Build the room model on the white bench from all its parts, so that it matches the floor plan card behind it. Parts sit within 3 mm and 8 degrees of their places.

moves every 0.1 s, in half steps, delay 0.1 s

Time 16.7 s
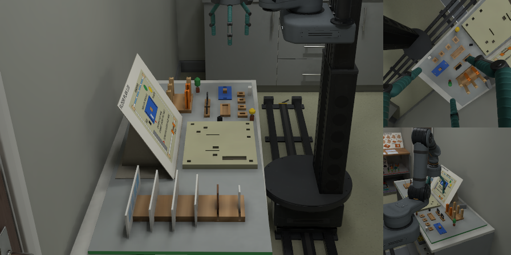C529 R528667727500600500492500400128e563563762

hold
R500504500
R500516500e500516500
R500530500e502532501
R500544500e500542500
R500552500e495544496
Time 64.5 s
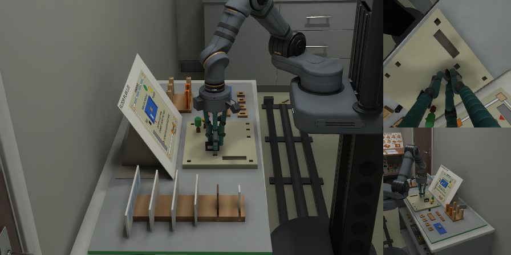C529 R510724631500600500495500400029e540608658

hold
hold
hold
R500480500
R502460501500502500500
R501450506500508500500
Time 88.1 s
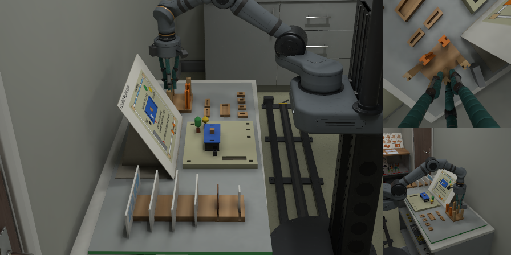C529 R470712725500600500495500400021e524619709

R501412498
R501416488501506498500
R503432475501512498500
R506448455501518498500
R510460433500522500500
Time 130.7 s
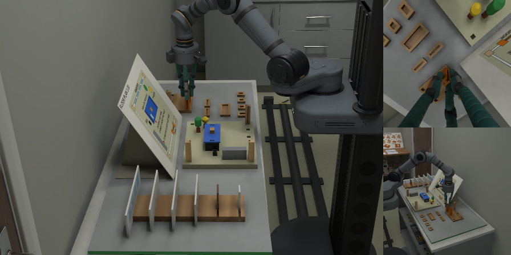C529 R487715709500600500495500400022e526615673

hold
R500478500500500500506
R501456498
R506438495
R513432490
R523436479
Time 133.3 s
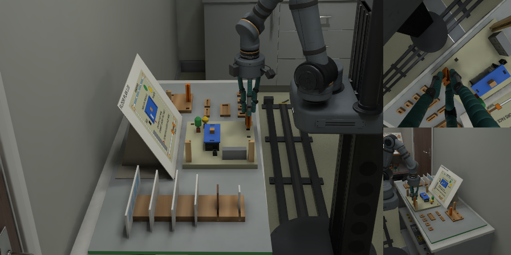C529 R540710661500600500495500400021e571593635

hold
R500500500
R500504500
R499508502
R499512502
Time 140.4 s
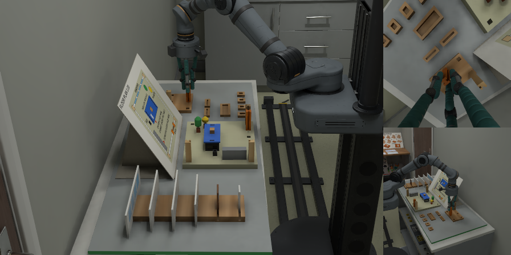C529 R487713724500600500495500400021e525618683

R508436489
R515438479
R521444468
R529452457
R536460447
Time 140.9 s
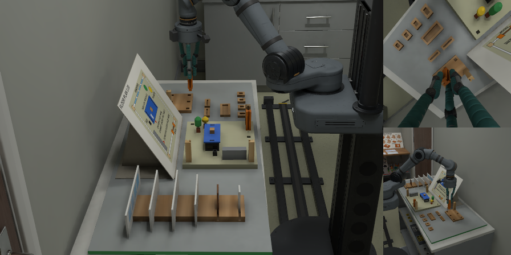C529 R491696718499600501495501400022e533607675

R547466433
R557472420
R562480409
R566486404
R568494401
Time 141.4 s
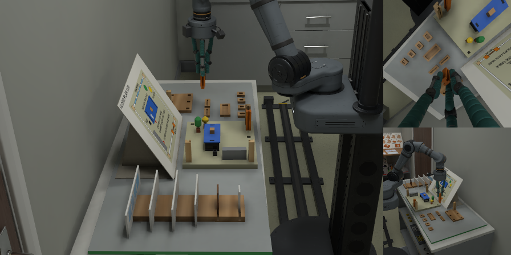C529 R505688697499600501495501400022e549596655

R570498398
R570500398
R570500398
R570502398
R571504401497500498500
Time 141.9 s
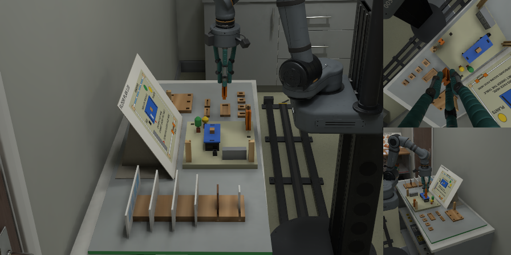C529 R524688670499600501495501400022e570590634

R565512409
R553522422
R537534443
R525546463
R511564481e485506514
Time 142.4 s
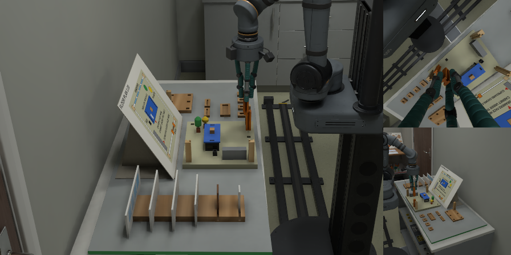C529 R538692650500600500495500400022e583590625

R505574494e465512524
R503564500e466514522
R497546500e477512515
R499524502e488508509
hold
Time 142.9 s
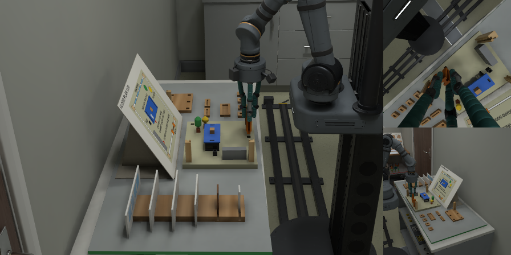C529 R539710648500600499495499400021e575593630

hold
hold
hold
hold
R501504498501500498500
R501510498
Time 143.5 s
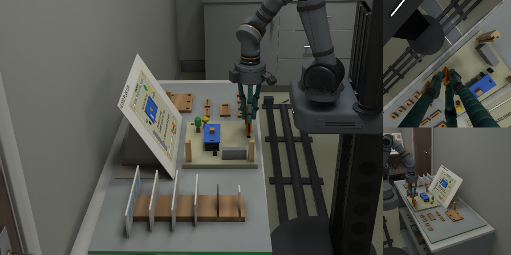C529 R539710648500600500495500400022e575593630

R500512500
R500512500
R500510500
R500510500
R500510500
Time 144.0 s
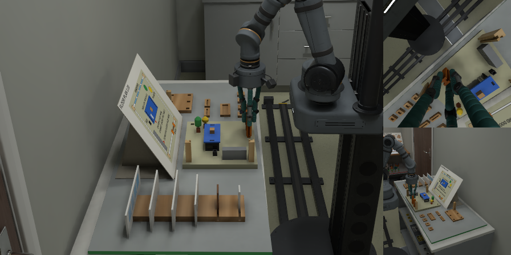C529 R539713648501600500495500400022e573594631

R500512500
hold
R500500500
hold
hold
hold
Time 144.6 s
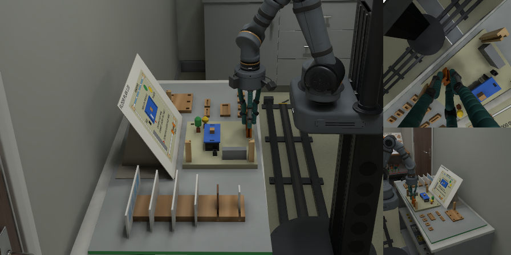C529 R539714648501600500495500400021e572594632

hold
hold
R500500500500500500510
R500500500500500500508
hold
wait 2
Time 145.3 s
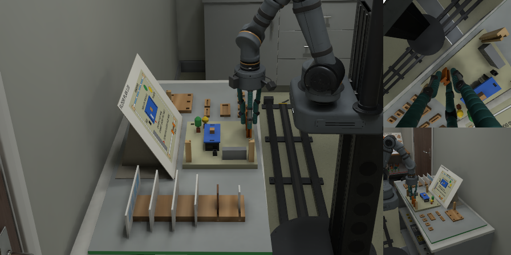C529 R539714648501600500495500400030e572594632

hold
R500480500
R500458500500502500500
R495446504500508500500
R486446512498518499506
R466456532500536497500
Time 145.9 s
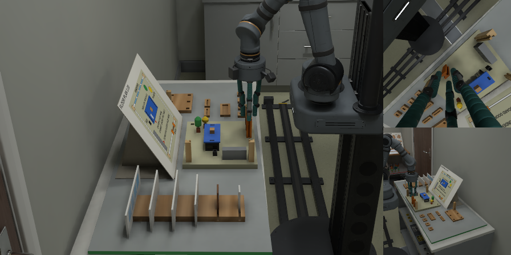C529 R539705648500600500490500400030e577592629

R447472548500552497500
R437486558500566500500
R436494560500574500500e443518540
R438498556500576500500
R444500553502576501500
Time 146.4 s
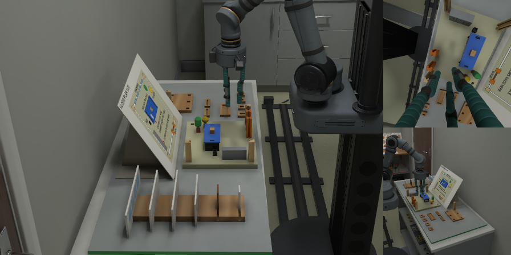C529 R524699662502600499439500421036e567594635

R445502551502576501500
R446502550502576501500
R448500546500576503500
R448500546500576503500
R450500548502576501500
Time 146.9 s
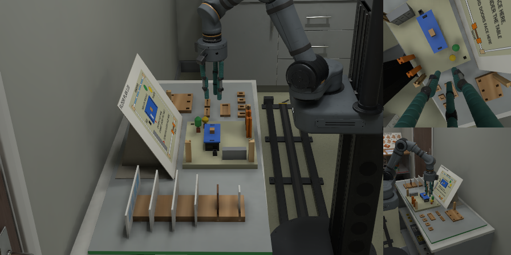C529 R508700677501600498401501489036e550599647

R451500546502576501500
R450500545502578501500
R448502546502578501500
R447502548502576501500
R447500548500576503500
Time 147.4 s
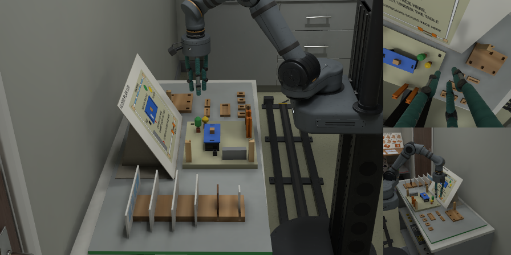C529 R494700690501600499419502558036e538605657

R446500550502576504500e461534536
R444500553502576501500
R437500555502576501500
R433502560502574501500
R436508560502564501500
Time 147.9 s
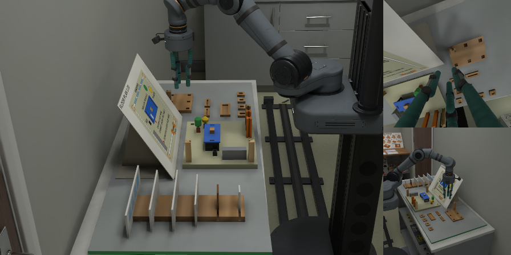C529 R478700705501600500477501597036e524615670

R444514553502552501500
R462524534500534503500
R481526516500518503500
R495516504
hold
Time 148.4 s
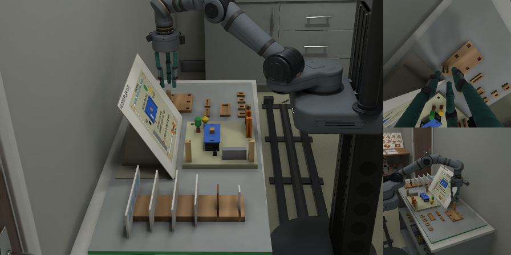C529 R469705713501600500506500600036e516624678

R500500500
hold
R498502499
R498512499502500501500
R500522497
R500532497
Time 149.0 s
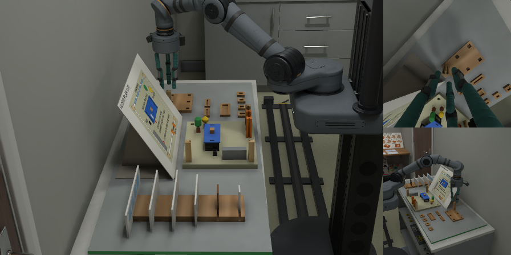C529 R469707713500600501505499600036e516624677

R498540499
R498536499
R500526500
R502512501
hold
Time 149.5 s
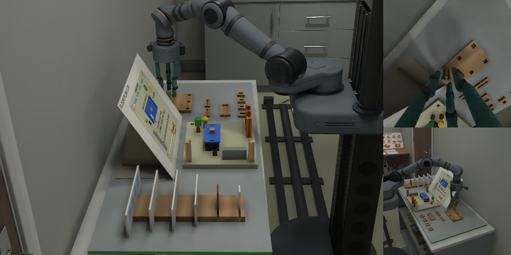C529 R469715712500600501506499600036e515628677

hold
hold
R498500499500500500483
hold
R500500500
hold
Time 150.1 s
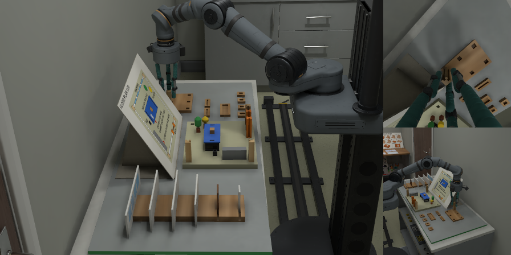C529 R469715712500600501506499600023e515628677

hold
hold
hold
R500500500500500500506
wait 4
R500480500500498500500
R501460498500490500500
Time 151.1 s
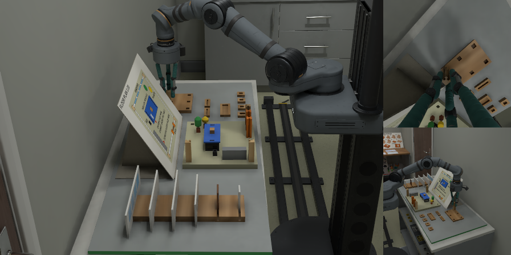C529 R469714712500600501505499600021e515627677

R508450496502466501500
R519452491500442500500
R528464486500430500500
R533478482500426500500
R533490479501426498500e527476477
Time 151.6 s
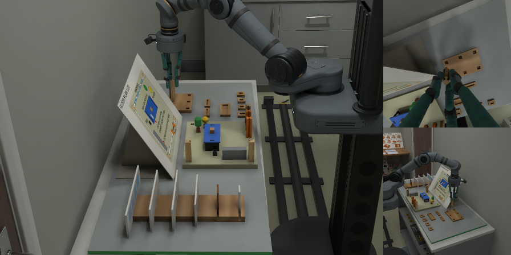C529 R473703710498600501461498592021e520619674

R531496478501426498500e523482479
R528500476500426497500e519486481
R525500473500428497500e516482482
R521500471501428498500e515482479
R520500470500426500500
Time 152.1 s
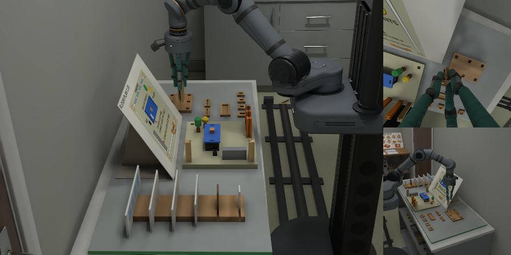C529 R482703702498600501408498540021e528612667

R517500470500426500500
R514500471498426499500
R513500470500426497500
R511500468501426498500
R512500467500426500500
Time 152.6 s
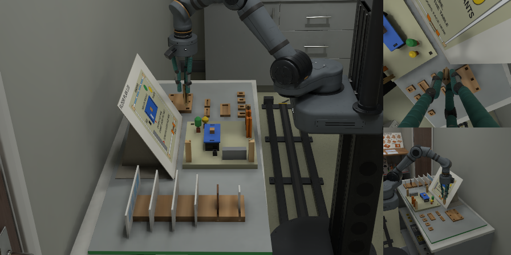C529 R485703695499600500403499477021e531608663

R512500464500426500500
R512500464500426497500
R510500463500426497500
R511502461498426499500
R511506461500428500500
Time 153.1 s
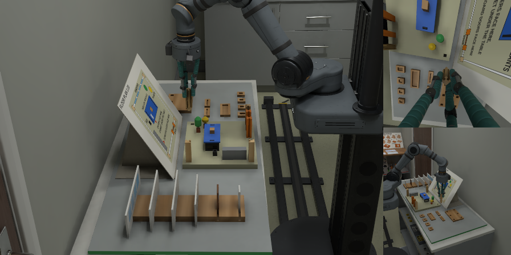C529 R488703684499600499446499416021e534604656

R512512457500428500500
R511520458501434498500
R507528470501452498500e500506483
R502530487500474500500e495514494
R501520498500490500500
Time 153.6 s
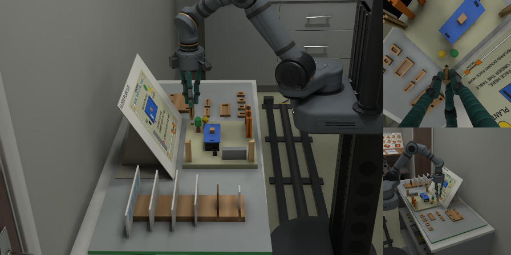C529 R491709675500600500494500400021e535604651

hold
R500500500500500500500
hold
hold
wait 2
R503504500
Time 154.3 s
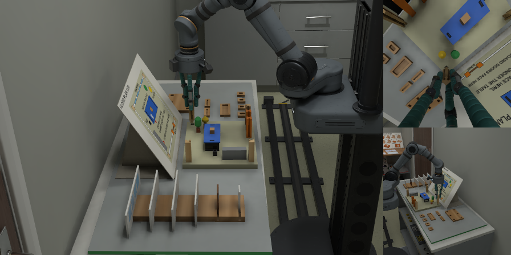C529 R491710676500600500495500400021e535605651

R503508500498500499500
R500510500
R500512500
R500512500
R500512500
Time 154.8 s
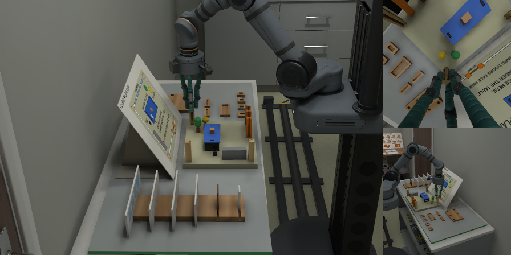C529 R491712676501600499495499400021e534606652

R500510500
R500510500
R500506500
hold
hold
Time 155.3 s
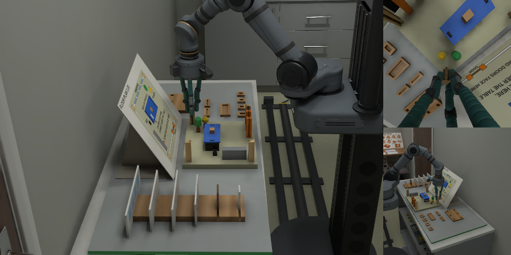C529 R491714676501600499495499400021e533607653

R500500500500500500510
R500500500500500500508
hold
hold
hold
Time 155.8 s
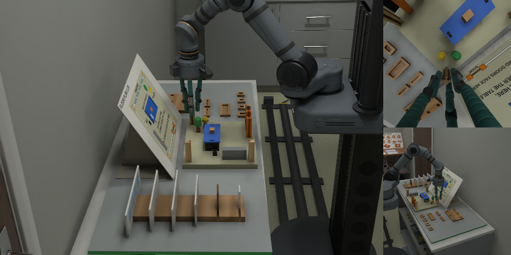C529 R491714676501600499495499400030e533607653

hold
hold
R500478500
R501456498500502500500
R505442494500508500500
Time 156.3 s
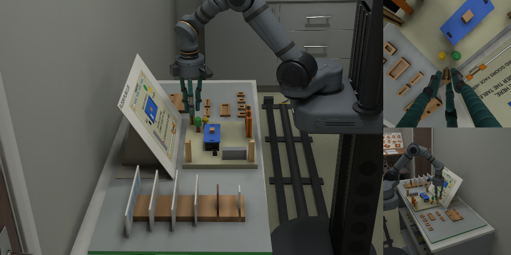C529 R491711676501600499495499400030e535605652

R511438486500514500500
R527448463500528500500
R544462440500542500497
R559478420501558498500
R568488408500570497500
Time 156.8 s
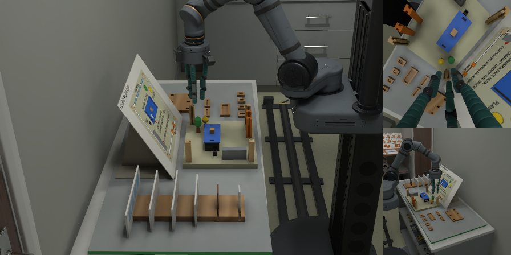C529 R498698666499600499469499405028e548597641

R569496407500576497500
R567500406500580497500
R569500404500580497500
R570500405501578498500
R569502407500570500500
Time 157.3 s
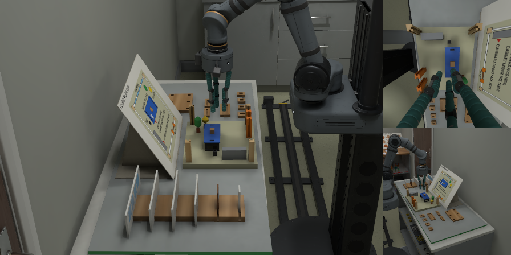C529 R515697642500600500418500443026e564593629

R564506413498558499500
R546514437498540499500
R527520463500524497500
R512516484
R502506494498502499500
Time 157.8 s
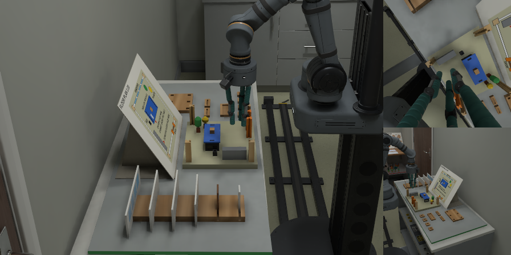C529 R529700623500600501401500488027e577592621

hold
hold
B500501500
R499500502 B500507500
B500519500
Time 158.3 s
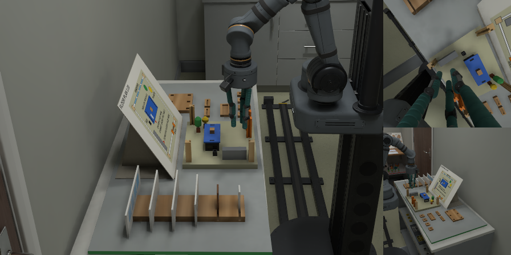C529 R529700622500600500401500488027e577592620

B500533500
B499545500
B499554501
B500560501
B499562500
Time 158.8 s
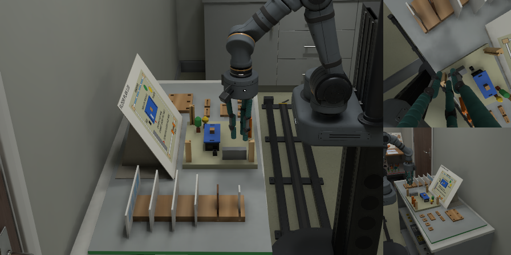C529 R527700597500600500401500488027e575592596

B499561500
B500556500
B499549500
B499539500
B500527501
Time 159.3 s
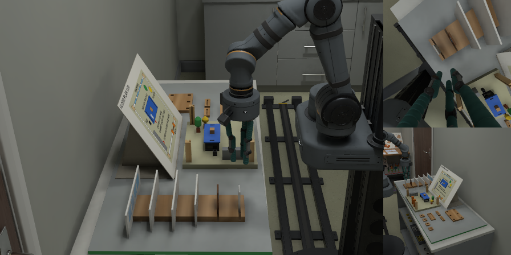C529 R525700567500600500401500488026e573592567

B500514501
hold
hold
hold
hold
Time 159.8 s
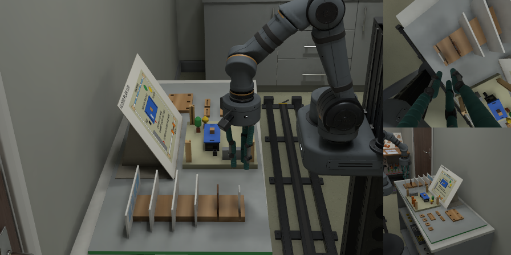C529 R525700564500600500401500487027e573592563

hold
hold
R500500497
R499496482500506500500
R497494463500512500500
R496506452500518500500
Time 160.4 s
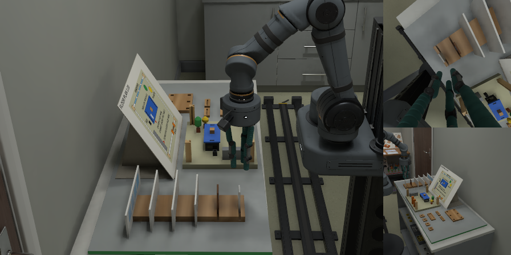C529 R525700562500600500400500491027e573592562

R496524452500522500500
R497538468499518502500
R501540486497510500500
R501526498497506500500
R500508500
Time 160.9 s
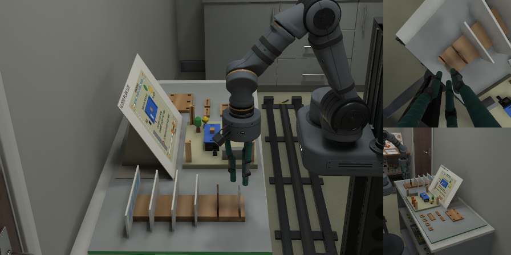C529 R524707553501600499400501505027e568595559

hold
hold
R499514502502498501500
R497528500
R498532499
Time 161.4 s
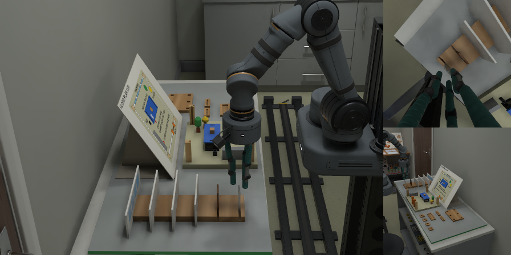C529 R524710553500600500400500505027e566596559

R500528500
hold
R499504502
hold
R500500500
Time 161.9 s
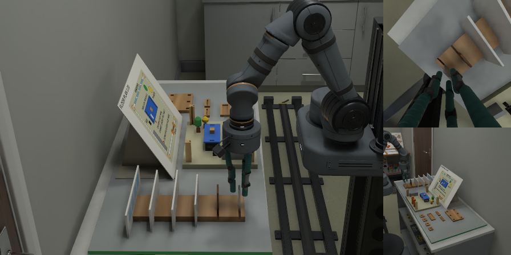C529 R524714553500600500400500505027e563597558

R500500500500500500473
hold
hold
hold
hold
hold
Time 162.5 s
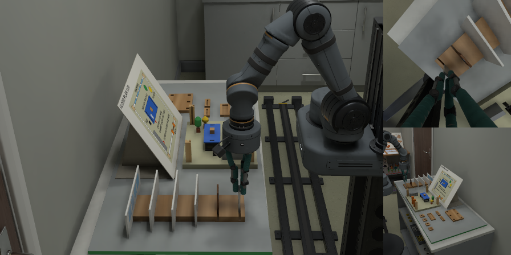C529 R524714553500600500400500505011e563597558

hold
hold
hold
hold
R500478500
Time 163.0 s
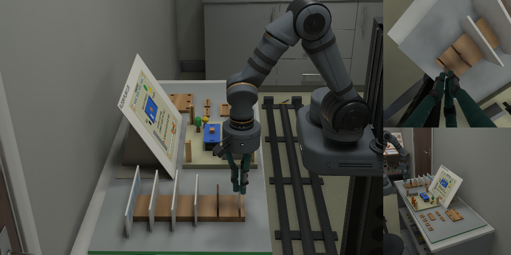C529 R524714553500600500400500505009e563597558

R502456501
R501438506
R502430511
R502432524
R506440539501500498500
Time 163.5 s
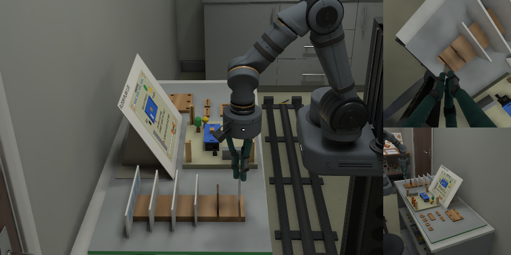C529 R524702554499600500400499505009e572593560

R508448553
R510454567
R511464583
R513472597
R515480608
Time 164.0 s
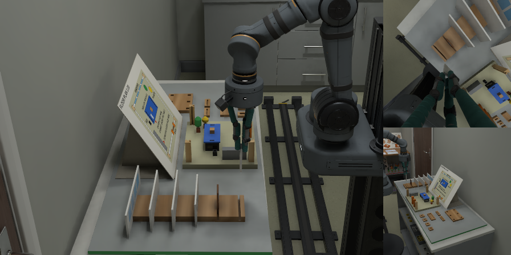C529 R527688572499600499400499505009e582590565

R518486617
R517494625
R519498629
R518500630
R520500631
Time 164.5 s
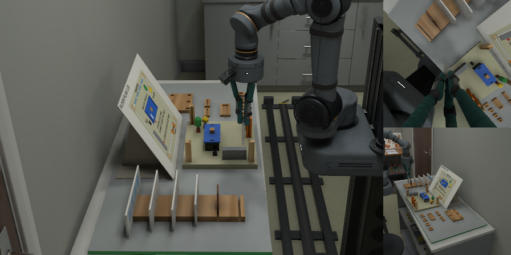C529 R532685604499600499400499505009e573590571

R520502631e451506566
R520502631
R521500630
R518500630
R518502630
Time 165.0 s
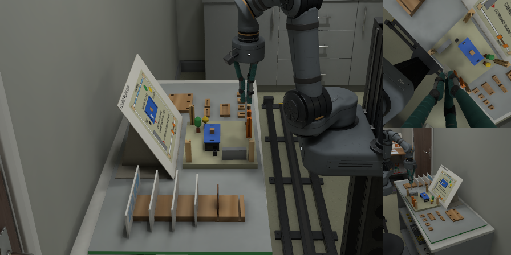C529 R537685639500600499400500505009e560592592

R520504624
R516508606
R513516584
R508524550
R502528521
